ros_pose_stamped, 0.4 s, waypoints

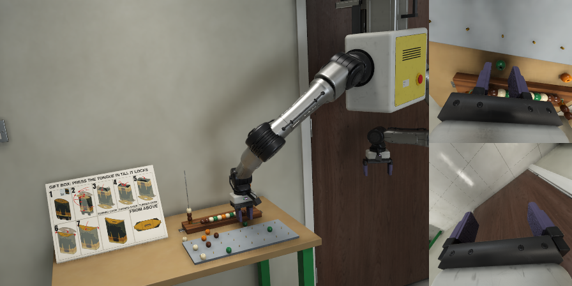R 140 -220 850, 0 0 -100, 78 62 0, 94. L 388 419 803, 0 0 -100, 41 91 0, 34. Base. Camera -705 1537 1503, 72 -65 -24, -69 -72 -9
right_pose: {position: {x: 0.1403, y: -0.2199, z: 0.8497}, orientation: {x: 0.435, y: 0.900, z: 0.002, w: 0.000}}
right_gripper: {position: 0.0940}
left_pose: {position: {x: 0.3882, y: 0.4189, z: 0.8027}, orientation: {x: -0.212, y: -0.977, z: 0.000, w: 0.000}}
left_gripper: {position: 0.0341}
base: {forward: 0.0000, left: 0.0000, turn_left: 0.000}

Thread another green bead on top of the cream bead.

right_pose: {position: {x: 0.1402, y: -0.2201, z: 0.8497}, orientation: {x: 0.435, y: 0.900, z: 0.002, w: 0.000}}
left_pose: {position: {x: 0.3886, y: 0.4186, z: 0.7758}, orientation: {x: -0.212, y: -0.977, z: 0.000, w: 0.001}}
left_gripper: {position: 0.0170}
